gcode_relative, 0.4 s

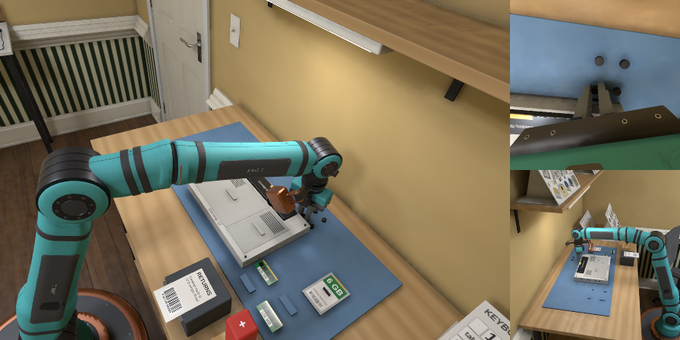R 731 -378 25, 0 0 -100, 6 -100 0, 13. Base. Camera 134 -617 743, 60 44 -67, 65 -75 8

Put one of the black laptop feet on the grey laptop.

G91 G1 X-23.8 Y1.3 Z48.6 A0.1 B0.1 C7.0 S8.9
